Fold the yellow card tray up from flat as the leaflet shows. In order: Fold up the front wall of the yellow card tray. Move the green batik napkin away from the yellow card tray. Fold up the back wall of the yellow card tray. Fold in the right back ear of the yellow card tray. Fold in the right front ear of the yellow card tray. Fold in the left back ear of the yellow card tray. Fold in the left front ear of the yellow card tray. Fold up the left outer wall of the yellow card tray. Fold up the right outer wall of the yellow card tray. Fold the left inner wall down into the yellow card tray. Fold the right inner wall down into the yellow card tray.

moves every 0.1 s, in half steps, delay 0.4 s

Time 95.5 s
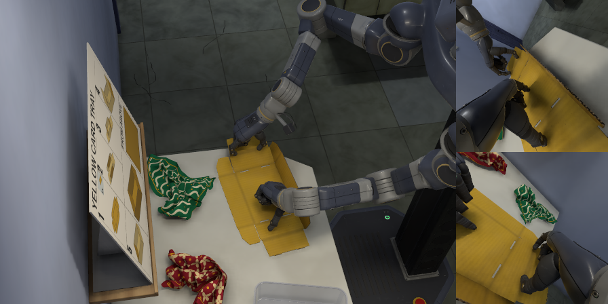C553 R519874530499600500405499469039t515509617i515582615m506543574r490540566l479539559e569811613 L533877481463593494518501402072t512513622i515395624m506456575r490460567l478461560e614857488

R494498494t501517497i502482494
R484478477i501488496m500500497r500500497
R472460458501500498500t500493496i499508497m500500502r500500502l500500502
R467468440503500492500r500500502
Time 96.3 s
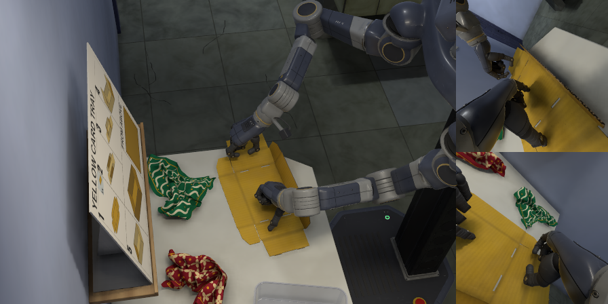C553 R515870525500600500405500470019t516523609i517571609m506543572r490540564l479539558e565810609 L533877481463593494518501402072t512513622i515395624m506456575r490460567l478461560e614857488

R466496428503500492500
R477498454
hold
R497502501500500500500
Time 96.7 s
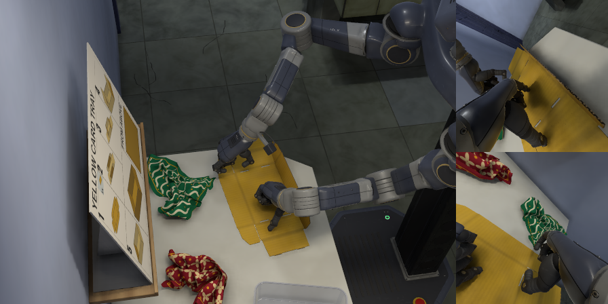C553 R509868508511599504405512470029t516516607i516578608m506543574r490540566l479539559e554806591 L533877481463593494518501402072t512513622i515395624m506456575r490460567l478461560e614857488

hold
hold
hold
hold
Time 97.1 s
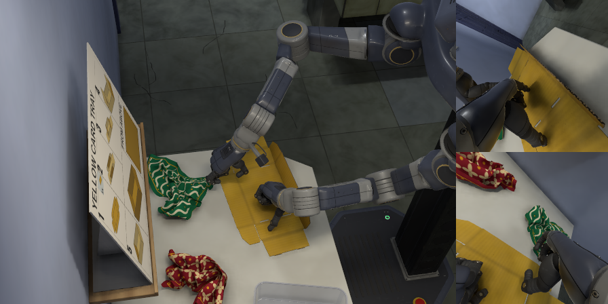C553 R505868500513599505405514471029t516516607i516578608m506543574r490540566l479539560e551806579 L533877481463593494518501402072t512513622i515395624m506456575r490460567l478461560e614857488

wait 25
Li508514504
hold
hold
hold
hold
hold
hold
hold
hold
hold
hold
hold
hold
hold
hold
hold
hold
hold
R498536499
R498566499
R497564501e507528497
R497546501e504516498
R500524500
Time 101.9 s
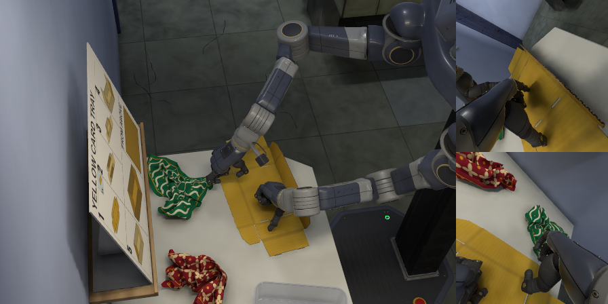C553 R505868500513599505406514470029t516516607i516578608m506543574r490540566l479539560e551806580 L533877481463593494518501402072t512513622i515395624m506456575r490460567l478461560e614857488

R502510501
R509508504
R517508506
R522508507
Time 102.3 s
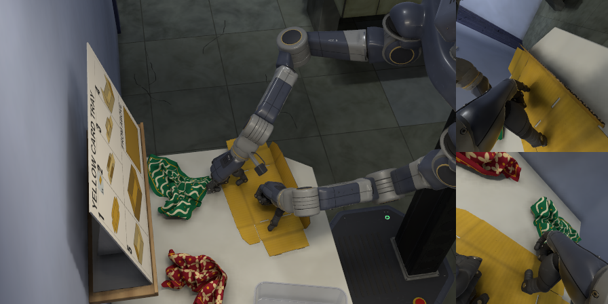C553 R505879500513599505406514470029t516516607i516578608m506543574r490540566l479539560e552811579 L533877481463593494518501402072t512513622i515395624m506456575r490460567l478461560e614857488

R520506506
R516508505i500498501
Ri500495501
R509508504i501492501
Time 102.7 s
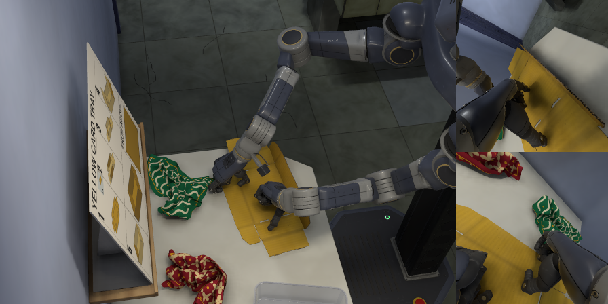C553 R507880501513599504405513470029t516516607i516577607m506543574r490540566l479539560e552812580 L533877481463593494518501402072t512513622i515395624m506456575r490460567l478461560e614857488

R509506504i501491500
R509504504i501489500
R511502502i501487499
R512498503i501485498
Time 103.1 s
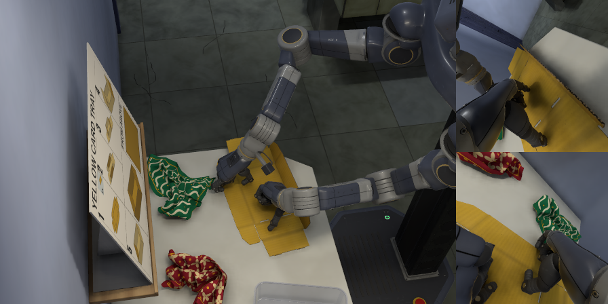C553 R509879502512599504405512470032t516516607i515584608m506543574r490540566l479539560e553812582 L533877481464593494518501402072t512513622i515395624m506456575r490460567l478461560e614857488

R514494504i501483497
R514490504i502481496
R515486503i502480495
R518484502499500497500i503480494e499486509
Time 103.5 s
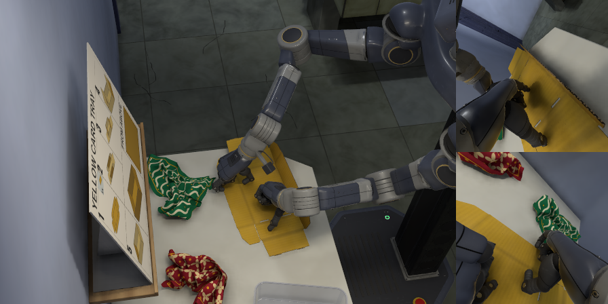C553 R510879502512599504405513470033t516516607i515586609m506543574r490540566l479539560e553812582 L533877481464593494517501402072t512513622i515395624m506456575r490460567l478461560e614857488

R519484503i503479493
R522486503i503478493 Li506515504
R527488503i503479494
R533496505i503482495 Lt508495502i505514504
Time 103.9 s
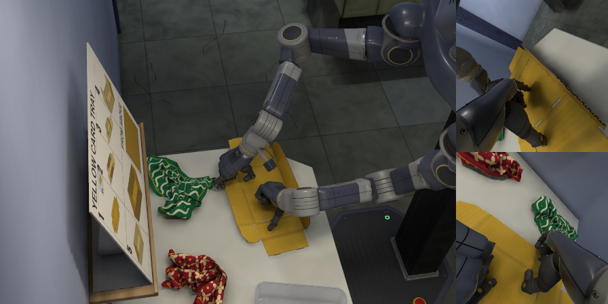C553 R511876503512599504405513470033t516516607i515585610m506543574r490540566l479539560e553811583 L533877481464593495517501401072t512512622i517394624m506456575r490460567l478461560e614857488

R536504504
R537510505
R541512507i499501503
R539514509i498505505e506502513 Li505514504
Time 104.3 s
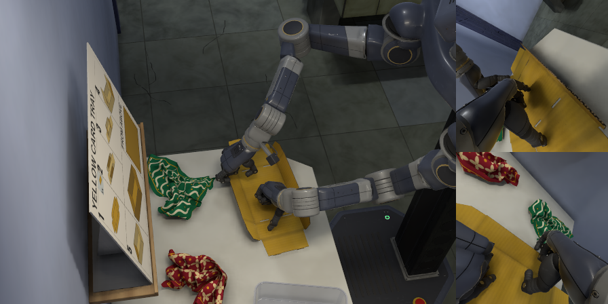C553 R513870504512599503405512471025t516516607i518570602m506543574r490540566l479539560e553808586 L533877481464593495516501401072t512512622i517394624m506456575r490460567l478461560e613857488

R537516510i498509506e506502513
R531520508i497511506e505504510
R522522507i497514507e506510509
R514516504i497512505
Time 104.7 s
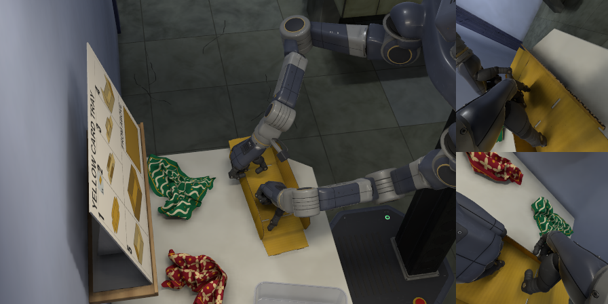C553 R520870505513599503405513471021t516516607i519561600m506543574r490540566l479539560e554809589 L533877481463593496516502401072t511513622i516395624m506456575r490460567l478461560e613857488

Ri498509503
R476492494i498506502 Lt509496501i505514504
R446472484i499503501
R443450482i499500500e484468477
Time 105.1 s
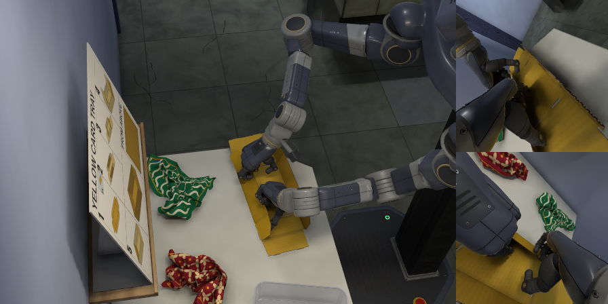C553 R527873507513599504405513470027t516516607i517572606m506543574r490540566l479539560e555810591 L533877481464593495516501401072t511512622i516395624m506456575r490460567l478461560e614857488

R456442491499500502500t499496505i499503505e489466491
R465460520496500509500t500492512i500508515e505478522
R466484552495500518500t496488516i500505514
R466496566494500520500t498492512i501501508
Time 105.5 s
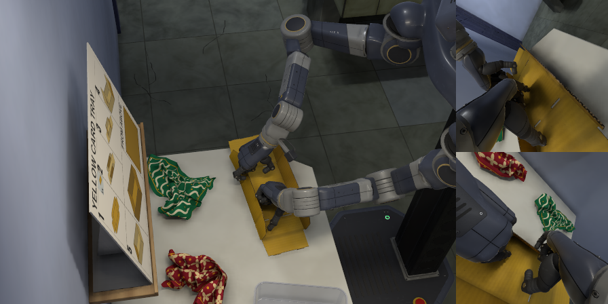C553 R522869505513599504406514470032t516516607i515582610m506543574r490540566l479539560e553806588 L533877481464593495516501401072t511512622i515394624m506456575r490460567l478461560e614857488

R467498565493500522500t503495506i501500502
R466498564493500522500t503500502e541508565
R469498559494500520500t503499500e540504557
R479500536497500512500t500499500
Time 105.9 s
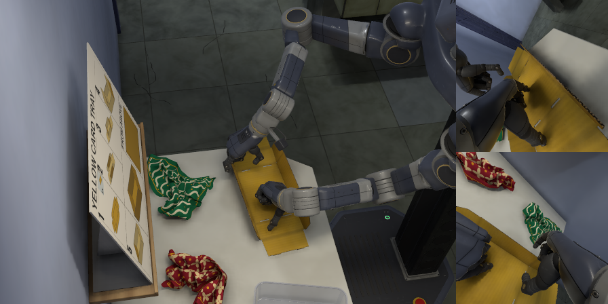C553 R515861510506600502405506470043t515508618i514590623m506543574r490540566l479539560e555804594 L533877481464593495516501401072t511512622i515394624m506456575r490460567l478461560e614857488

Rt499499500
hold
Rt499500500
hold
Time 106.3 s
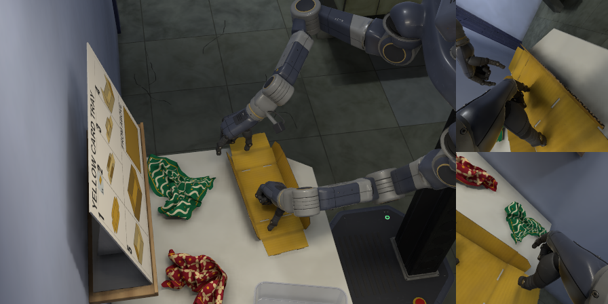C553 R507860524490599497405490470047t517504625i515590625m506543574r490540566l479539560e563805608 L533877481464593495516501401072t511512622i515394624m506456575r490460567l478461560e614857488

hold
hold
hold
hold
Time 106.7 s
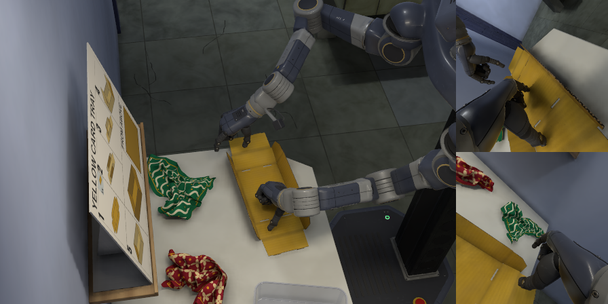C553 R507860525488599496405488470049t516503625i515590625m506543574r490540566l479539560e564806609 L533877481464593495516501401072t511512622i515394624m506456575r490460567l478461560e614857488

hold
hold
hold
hold
hold
hold
hold
Li505514504
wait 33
R499534502499504502500
R504562505499506504500
R502564504
R499552502e508528498
R498540499500500500500e506518499
R500528500e506514499
R514516504e512510508
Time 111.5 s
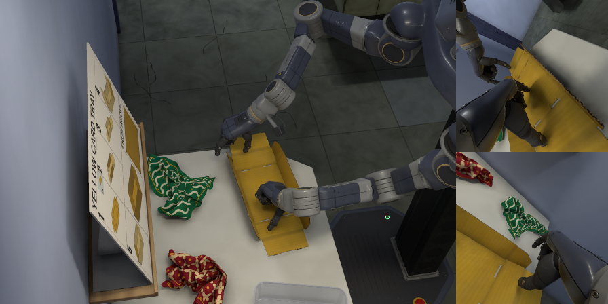C553 R508868526486599496405486473049t516503625i515590625m506543574r490540566l479539560e566811609 L533877481464593495516501401072t511512622i515394624m506456575r490460567l478461560e614857488

R532514509499500502500e523514520
R542512516497500508500e538524529
R546508518497500515500t499491500e550536533
R547504509497500515500t499488499e544534524
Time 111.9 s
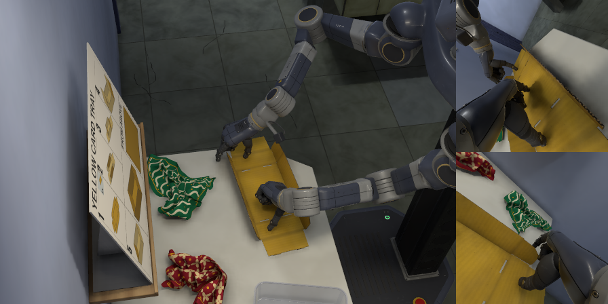C553 R508874527486599496405485473047t515505624i515590625m506543574r490540566l479539560e567815609 L533877481464593495516501401072t511512622i515394624m506456575r490460567l478461560e614857488

R545500493t498486499e526524512
R536494481503500492500t499486499e491500492
R525488473507500478500t499490499 Li506514504
R515484467509500468500t500498500
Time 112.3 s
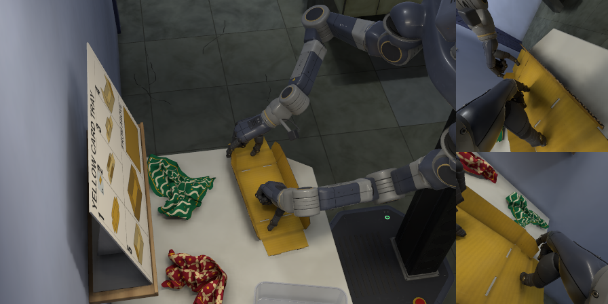C553 R517873530478597494406478473040t516512625i515591625m506543574r490540566l479539560e574819614 L533877481464593495516501401072t511512622i515394624m506456575r490460567l478461560e614857488

R510484463510500463500t501504500i500499500
R506486461510500466500t501506501
R500490460509500468500e451472447
R495496456506498476500e458478447
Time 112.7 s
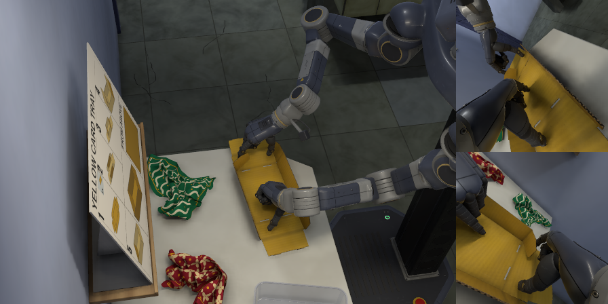C553 R525871526487599496405487473055t514497624i515590625m506543574r490540566l479539560e573820613 L533877481464593495516501401072t511512622i515394624m506456575r490460567l478461560e614857488

R495498461504498483500 Lt510496501
R502490501
R506478547501500498500i500501501
R491464561501502503500i500501500
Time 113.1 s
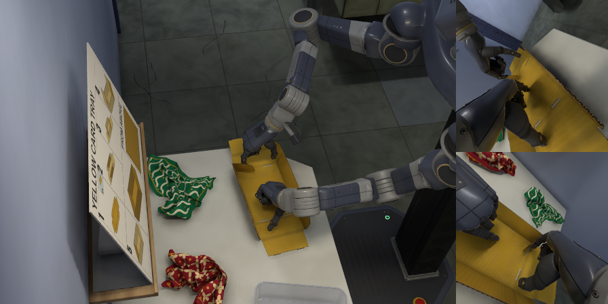C553 R527868518512599503404512473049t515502624i515590625m506543574r490540566l479539560e562813603 L533877481464593495516501401072t511512622i515394624m506456575r490460567l478461560e614857488

R478456555499504504500e524474544 Li506515504
R503470547499506504500e528482545
R538488544499504504500e538494548
R559502541498504506500e547506549
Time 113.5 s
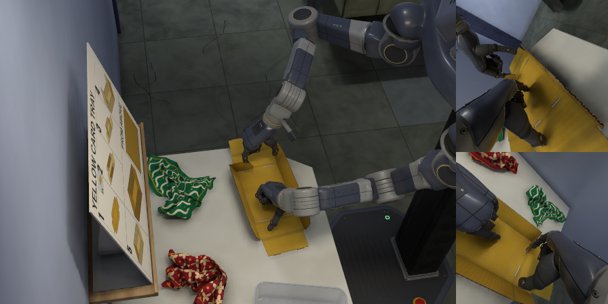C553 R528863523515599504405516473049t515503624i515591626m506543574r490540566l479539560e562810605 L533877481464593495516501401072t511512622i515394623m506456575r490460567l478461560e614857488

R560506536499504504500e545510544
R536506518499502502500e527506525
R509504504
hold
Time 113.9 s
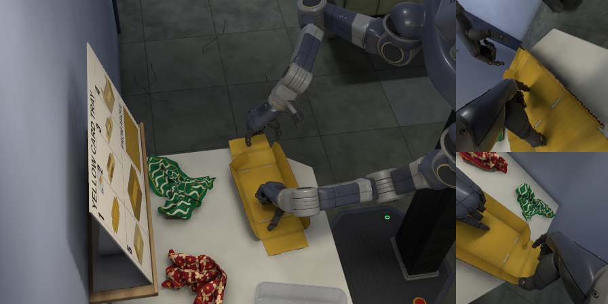C553 R532858532512599503404512476049t515503624i515590625m506543574r490540566l479539560e567807612 L533877481464593495516501401072t511512622i515394623m506456575r490460567l478461560e614857488

hold
hold
hold
hold
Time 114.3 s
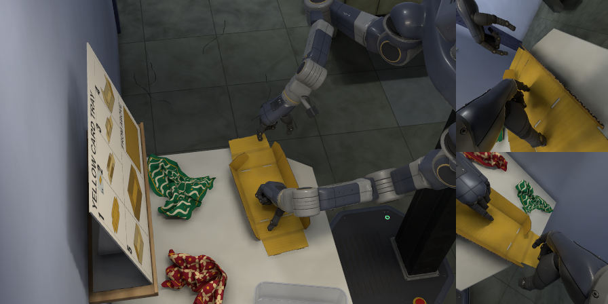C553 R539859536510600502403510477049t515503624i515590625m506543574r490540566l479539560e574809619 L533877481464593495516501401072t511512622i515394623m506456575r490460567l478461560e613857488

hold
hold
Lt510496501
hold
hold
hold
hold
hold
hold
hold
Lt511496501
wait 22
Li505515504
hold
hold
Lt512497501
hold
hold
hold
hold
hold
hold
R497536498501502498500
R498566499
R498568499
R496554499
